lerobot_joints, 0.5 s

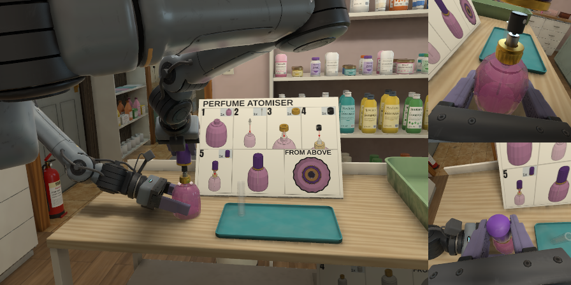R joints 96 20 -109 112 -35 -35 -53, 508 89 178, 56 50 -66, 67 -74 0, 37. L joints 64 49 -119 101 27 -1 -116, 510 86 35, 57 -76 -31, -80 -60 0, 75. Torso joints 757. Base. Camera -92 -607 420, 69 68 -24, 69 -72 -4
{"right_j1.pos": 96.2, "right_j2.pos": 19.6, "right_j3.pos": -108.8, "right_j4.pos": 111.8, "right_j5.pos": -35.5, "right_j6.pos": -35.2, "right_j7.pos": -53.1, "right_grip.pos": 39, "left_j1.pos": 64.4, "left_j2.pos": 49.2, "left_j3.pos": -119.0, "left_j4.pos": 101.2, "left_j5.pos": 26.9, "left_j6.pos": -1.3, "left_j7.pos": -115.6, "left_grip.pos": 80, "t1.pos": 757.0, "forward.pos": 0.0, "left.pos": 0.0, "turn_left.pos": 0.0}

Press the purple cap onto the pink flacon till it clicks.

{"right_j1.pos": 93.9, "right_j2.pos": 19.4, "right_j3.pos": -110.5, "right_j4.pos": 110.6, "right_j5.pos": -32.2, "right_j6.pos": -36.5, "right_j7.pos": -56.0, "right_grip.pos": 28, "left_j1.pos": 64.4, "left_j2.pos": 49.2, "left_j3.pos": -119.0, "left_j4.pos": 101.2, "left_j5.pos": 26.9, "left_j6.pos": -1.3, "left_j7.pos": -115.7, "left_grip.pos": 69, "t1.pos": 757.0, "forward.pos": 0.1, "left.pos": 0.3, "turn_left.pos": 0.0}
